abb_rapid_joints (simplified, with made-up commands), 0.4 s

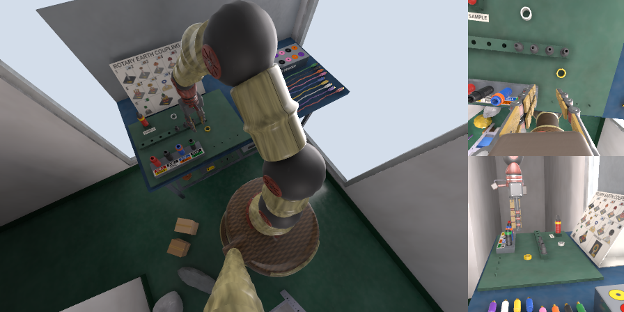R joints -8 11 29 97 0 43 -1, 558 74 1010, 0 0 -100, 15 -99 0, 47. Torso joints 268. Camera 30 163 1737, 36 -20 -91, -48 -88 0
MoveAbsJ [-7.7,10.6,29.0,97.5,0.5,42.6,-1.4], v10, fine, tool0;
g_MoveTo 46.7;
Set_torso [268.0];

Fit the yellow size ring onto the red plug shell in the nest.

MoveAbsJ [-2.8,17.2,30.0,92.7,-0.2,39.9,0.1], v200, fine, tool0;
